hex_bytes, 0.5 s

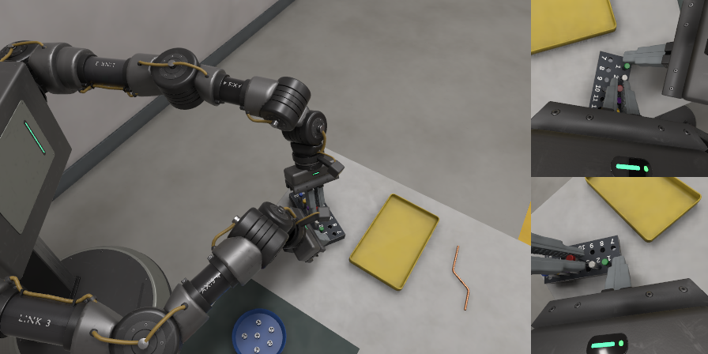R 136 828 464, 61 74 29, 42 0 -91, 0. L 124 799 524, 19 89 -42, -91 -1 -42, 8. Camera 1663, 1 79 61, 100 -1 0

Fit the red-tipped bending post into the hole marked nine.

800800800800800800FEE8466F184D87E7FF719FFF
